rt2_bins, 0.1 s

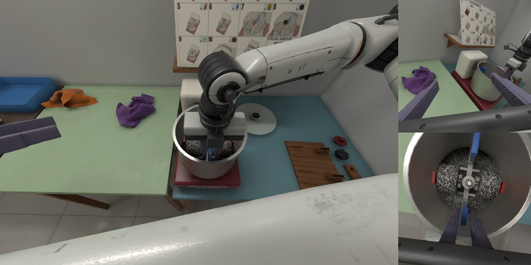R 320 -82 203, -1 0 -100, -19 -98 0, 24. L 388 276 345, 51 -79 -34, -66 -62 42, 128. Base. Camera 141 -13 593, 56 -11 -82, -19 -98 0

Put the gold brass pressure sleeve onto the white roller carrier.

0 128 128 128 128 128 128 208 128 128 128 128 128 128 0 128 128 128
